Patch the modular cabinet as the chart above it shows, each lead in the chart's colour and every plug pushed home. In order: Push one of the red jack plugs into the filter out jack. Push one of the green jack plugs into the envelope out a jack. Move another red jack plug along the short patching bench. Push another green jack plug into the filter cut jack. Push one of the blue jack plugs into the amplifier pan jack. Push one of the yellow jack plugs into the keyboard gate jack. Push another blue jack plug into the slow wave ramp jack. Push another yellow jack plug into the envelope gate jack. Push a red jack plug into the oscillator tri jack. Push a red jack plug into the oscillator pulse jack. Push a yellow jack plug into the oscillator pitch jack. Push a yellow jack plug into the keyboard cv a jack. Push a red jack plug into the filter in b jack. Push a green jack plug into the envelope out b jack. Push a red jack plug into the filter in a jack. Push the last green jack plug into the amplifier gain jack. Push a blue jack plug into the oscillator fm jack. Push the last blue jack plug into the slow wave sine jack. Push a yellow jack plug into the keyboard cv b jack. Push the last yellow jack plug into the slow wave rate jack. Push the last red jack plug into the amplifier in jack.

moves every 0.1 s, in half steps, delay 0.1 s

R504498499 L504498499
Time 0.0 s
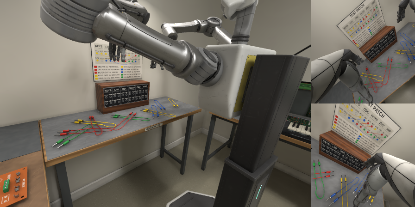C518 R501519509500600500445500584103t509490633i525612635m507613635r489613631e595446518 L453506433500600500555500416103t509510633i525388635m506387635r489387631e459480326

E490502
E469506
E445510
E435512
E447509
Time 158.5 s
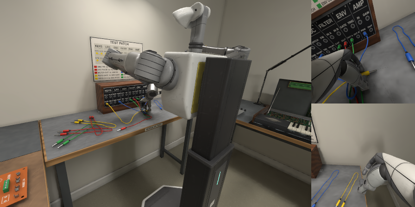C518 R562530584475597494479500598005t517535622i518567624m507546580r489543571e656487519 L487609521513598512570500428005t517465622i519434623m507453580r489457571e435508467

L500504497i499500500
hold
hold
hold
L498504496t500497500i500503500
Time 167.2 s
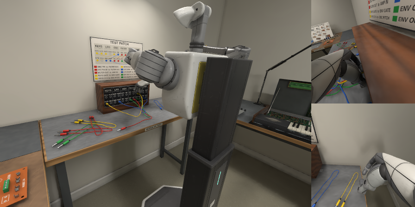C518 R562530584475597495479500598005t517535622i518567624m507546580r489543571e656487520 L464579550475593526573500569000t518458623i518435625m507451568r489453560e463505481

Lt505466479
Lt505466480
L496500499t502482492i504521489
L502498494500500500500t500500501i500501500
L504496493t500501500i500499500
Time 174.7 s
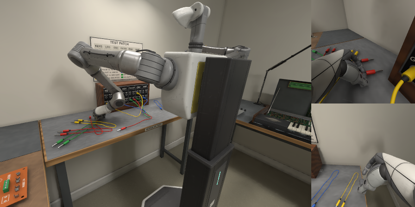C518 R562530584475597494479500598005t517535622i518567624m507546580r489543571e657487519 L402612482473585545588503547000t518457623i520441625m507453573r489456565e407504433

Lt502487494m500500497r500499497
hold
Lt501487495m500499498r500499498
Lt501492496i501509495m500500502r500500501
Lt499501498i499500497m500500507r500501506
Lt499507499i498494499m500499508r500501508
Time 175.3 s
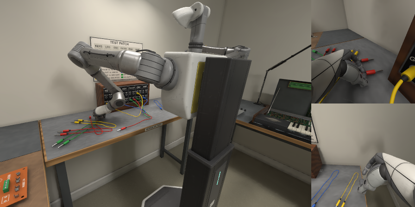C518 R562530584475597494479500598005t517535622i518567624m507546580r489543571e657487519 L402612482473585545588503547000t518458623i520440625m507453570r489455562e407504433

Lt499507500i499493500m500500507r500500507
Lt499507501i499493501m500500502r500500505
Lt499503500i499498500m500500502
Lm500500502
Lt500499500i500501500
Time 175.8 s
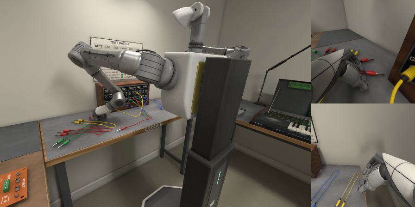C518 R562530584475597494479500598005t517535622i518567624m507546580r489543571e657487519 L402612482473585545588503547006t517465622i518433624m507453578r489456571e407504433

hold
L500498497
L498488496
L495476493
L491464486501502498500e498466485
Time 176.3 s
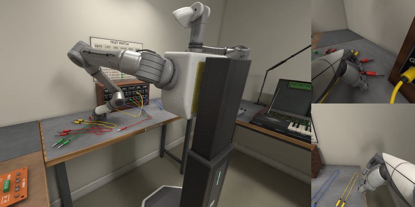C518 R562530584475597494479500598005t517535622i518567624m507546580r489543571e657487519 L402611481472585545588503547005t517465622i518433624m507453580r489456571e407504432

L484458476501504498500
L473456461501506498500
L464460450501506496500
L464470450501504496500
L470482458
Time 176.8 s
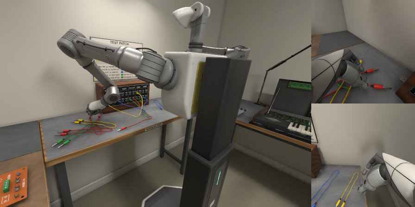C518 R562530584475597494479500598005t517535622i518567624m507546580r489543571e657487519 L396601473476585547590501544005t517465622i518433624m507453580r489456571e404493421

L480492472500502500500
L488496484
L495498493
L498500496
hold
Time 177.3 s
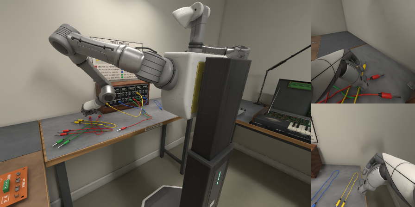C518 R562530584475597494479500598005t517535622i518567624m507546580r489543571e657487519 L392599468477585547591500543005t517465622i518433624m507453580r489456571e402490413

hold
L493502508
L487508521
L481520534503502500500
L478532537
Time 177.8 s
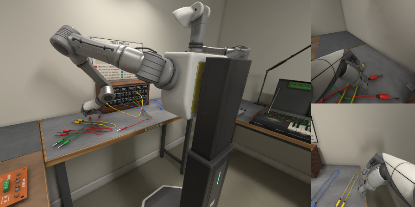C518 R562530584475597495479500598005t517535622i518567624m507546580r489543571e657487519 L390601471477585548590500543005t517465622i518433624m507453580r489456571e402491414

L481540531500502500500e504532535
L487542521e504532532
L494536510e502534523
L497526503e501526514
L498518499e501514508
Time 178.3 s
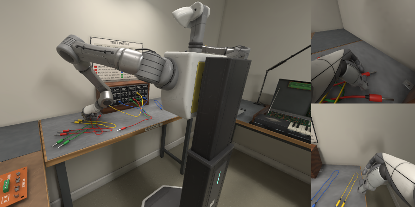C518 R562530584475597494479500598005t517535622i518567624m507546580r489543571e657487519 L387611478478585548591500542005t517465622i518433624m507453580r489456571e402499421

L500510497
hold
L500500497
hold
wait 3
Lt500496500i500504500
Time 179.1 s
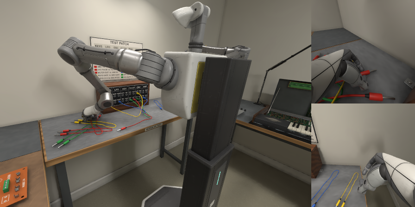C518 R562530584475597494479500598005t517535622i518567624m507546580r489543571e657487519 L387613478478585548591500541005t517465622i518433624m507453580r489456571e403501422

L500500497t501495500i501505500
Lt501495500i501505500
Lt500494498i501507497
Lt502483493i503517491m500500498r500500497
Lt503473487i505526483m500500496
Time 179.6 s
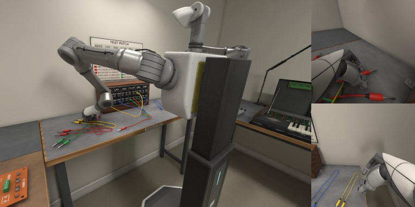C518 R562530584475597494479500598005t517535622i518567624m507546580r489543571e657487519 L386613478478585548591500542001t518462623i519436624m507453580r489456571e403501422

Lt504471485i506528481r500500497
Lt503472486m500500497r500500497
L500496497t503472486i505527482m500500497r500500497
L500492497t503472487m500500497r500500497
L504482495t503472487m500500497r500500497
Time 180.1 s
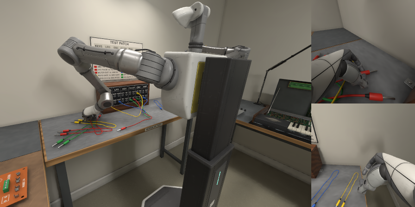C518 R562530584475597494479500598005t517535622i518567624m507546580r489543571e657487519 L386613478478585548591500541000t518460621i519437624m507453574r489456566e403501422

L512472489t503473487m500500497r500499497
L523458486t503473487m500500497r500499497
L540444485t503473486m500500497r500499497
L562436493500496503500t503473486m500499497r500499498
L585434506498490506500t503473487e524466548
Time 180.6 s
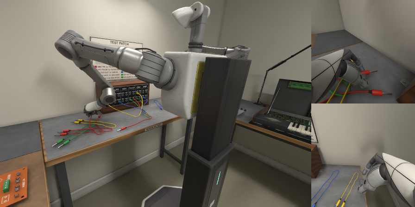C518 R561530584475597494479500598005t517535622i518567624m507546580r489543571e657487519 L393603476477585548591500542000t518460622i519437624m507452569r489455561e403494419

L602440520495488509500t503473487r500499499e537476580
L609448534491486511500t503473487e546490599
L612460545491484511500t503473487e557506614
L614468552491482511500t503473487e569516621
L610478559492482512500t503473487e577524618
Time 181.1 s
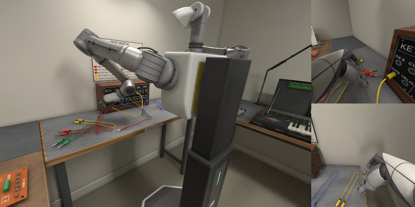C518 R562530584475597494479500598005t517535622i518567624m507546580r489543571e657487519 L419589483465585540585510552000t518460622i519437624m507452568r489454560e413489438

L607486567492484509500t503473487e600514619
L600496577492486509500t503473487e620502618
L591504587493488508500t503473487e622508604
L571514586495490506500t503473487e594528574
L542522579t503473487e564538548
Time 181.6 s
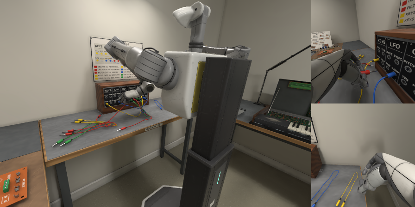C518 R562531584475597494479500598005t517535622i518567624m507546580r489543571e656487519 L444588502453583528575522562000t518460622i519437624m507452568r489454560e439492468

L513526562t503473487
L495522546t503473487
L488514526t503473487
L491508513t503473487
L495504506t503473487
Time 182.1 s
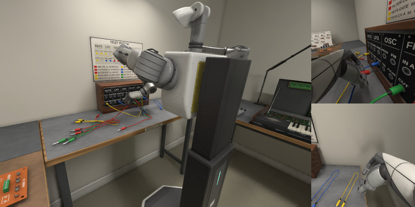C518 R561530584475597495479500598005t517535622i518567624m507546580r489543571e656487519 L446593515452583527574523563000t518460622i519437624m507452568r489454560e449500475

Lt503473487
Lt503473487
Lt503473487
Lt503473487
Lt503473487
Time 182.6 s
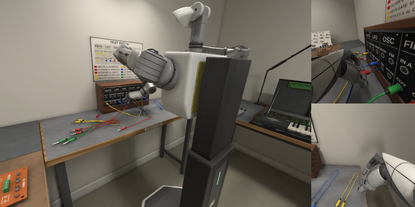C518 R562530584475597494479500598005t517535622i518567624m507546580r489543571e657487519 L446594516452583527575522563000t518460622i519437624m507452568r489454560e449500475

L500498497500498500500t503473487
L496500502503492503500t503473487
L491502508506488505500t503473487
L489502509506490505500t503473487
L489502509505494504500t503473487
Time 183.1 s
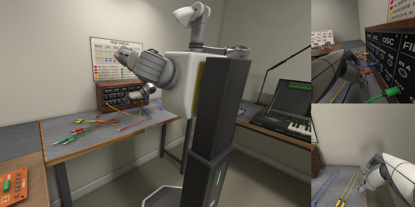C518 R562530584475597494479500598005t517535622i518567624m507546580r489543571e656487519 L444594518449581527570522567000t518460622i519437624m507452568r489454560e450502476

L491500508t503473487
L491498508t503473487
L492498506t503473487
L495498503t503473487
Lt503473487
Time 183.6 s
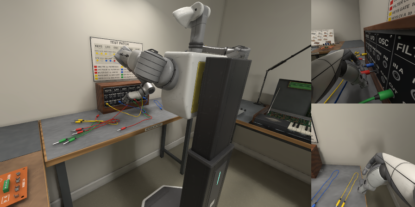C518 R562530584475597494479500598005t517535622i518567624m507546580r489543571e656487519 L442594520447581527569522569000t518460622i519437624m507452568r489454560e451503476

Lt503473487
Lt503473487
Lt503473487
Lt503473487
Lt503473487
Lt503473487
L498498499t504469484i506530479
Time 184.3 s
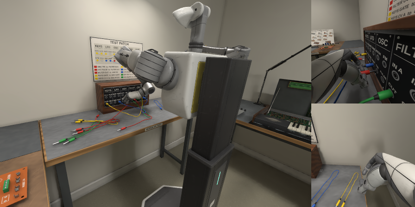C518 R562530584475597494479500598005t517535622i518567624m507546580r489543571e656487519 L442594520447580527569522569000t518460622i519437624m507452568r489454560e451503476

L493498505t504467482i507532476
L488498511t504467482
L485498514t504467481
L484498515t504467482
L479498518t504467482
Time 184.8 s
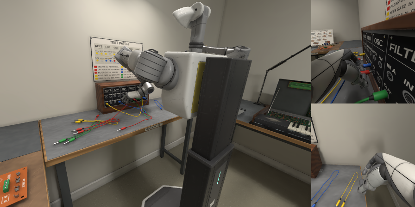C518 R562530584475597494479500598005t517535622i518567624m507546580r489543571e656487519 L440594523447581527569522569000t518459621i519437624m507452568r489454560e451504476

L477498520t504467482
L477496520t504467482i508533476
L481498518t504467482
Lt504467482
Lt504467482
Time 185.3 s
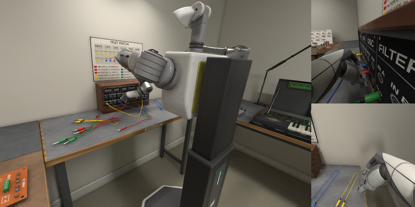C518 R562530584475597495479500598005t517535622i518567624m507546580r489543571e656487520 L437594526447581527569523568000t518459621i519436624m507452568r489454560e451505476

L489496506t504467482
Lt504467482
Lt503474488i506527484
L496496505t501491497i502510496
L502498501500500500500t500501500i500500501
L503498500i500499500
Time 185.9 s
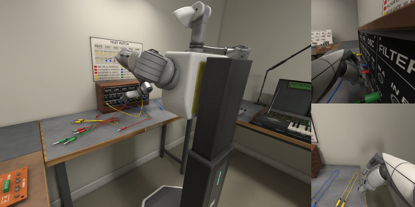C518 R562530584475597495479500598005t517535622i518567624m507546580r489543571e656487520 L437594526447581527569523568000t518459621i519436624m507452568r489454560e451505476

L503496500t500501500
L507490495t500501500i500501499
L511480491t500502500i500501499
L521464482i500501498
L532452469500498500500i500501499
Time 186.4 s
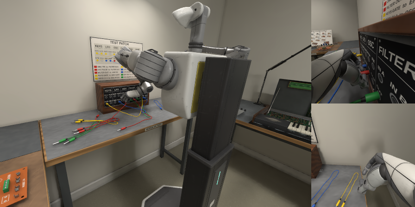C518 R561531584475597494479500598005t517535622i518567624m507546580r489543571e656487519 L439593526447581527569523568002t518461621i518433625m507452568r489454560e451503476

L539444452501490496500t500501501m500501505r500502505
L541438435502480491500t500502500m500501506r500503507
L538438417505470488500t500502501m500500506r500503507e493430481
L536442401506464487500m499500507r500501506e500418479
L532452390508458485500m500500503r500500504e487426470
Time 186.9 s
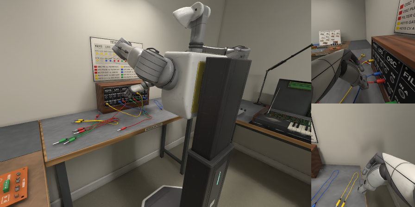C518 R562530584475597494479500598005t517535622i518567624m507546580r489543571e657487519 L448579512449583523562517577004t517464622i518434624m507453573r489457567e449490473

L528468383507454482500t500501500m500500502e472442462
L517490380509456484500m500500502r500500502e456464456
L509510383508460485500r500500501
L500534402508466488500
L495550429505474491500m500500502e447544478
